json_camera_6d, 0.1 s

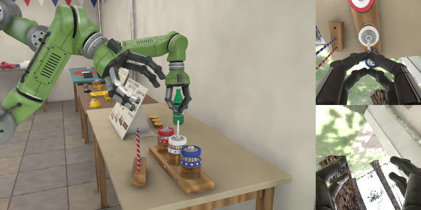R -29 -36 660, 74 67 -6, 56 -56 61, 86, tips 18 -51 147, 18 51 147, -18 51 147, -18 -51 147. L 79 17 1053, 5 100 7, 99 -6 16, 0, tips 18 6 146, 18 -7 146, -18 -7 146, -18 6 146. Base. Camera 543, -1 -97 -25
{"right": {"position": [-0.029, -0.036, 0.660], "rotation": [-0.376, 0.485, 0.789, 0.559, -0.560, 0.611], "gripper": 0.086, "thumb": [0.018, -0.051, 0.147], "index": [0.018, 0.051, 0.147], "middle": [-0.018, 0.051, 0.147], "ring": [-0.018, -0.051, 0.147]}, "left": {"position": [0.079, 0.017, 1.053], "rotation": [-0.164, -0.060, 0.985, 0.985, -0.060, 0.160], "gripper": 0.000, "thumb": [0.018, 0.006, 0.146], "index": [0.018, -0.007, 0.146], "middle": [-0.018, -0.007, 0.146], "ring": [-0.018, 0.006, 0.146]}, "base": [0.000, 0.000, 0.000]}

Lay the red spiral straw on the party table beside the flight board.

{"right": {"position": [-0.030, -0.036, 0.660], "rotation": [-0.376, 0.486, 0.789, 0.559, -0.560, 0.612], "gripper": 0.086, "thumb": [0.019, -0.052, 0.147], "index": [0.018, 0.051, 0.147], "middle": [-0.018, 0.052, 0.147], "ring": [-0.018, -0.051, 0.147]}, "left": {"position": [0.079, 0.017, 1.053], "rotation": [-0.163, -0.060, 0.985, 0.985, -0.060, 0.160], "gripper": 0.000, "thumb": [0.018, 0.005, 0.145], "index": [0.018, -0.004, 0.144], "middle": [-0.018, -0.004, 0.144], "ring": [-0.018, 0.002, 0.144]}, "base": [0.000, 0.000, 0.000]}
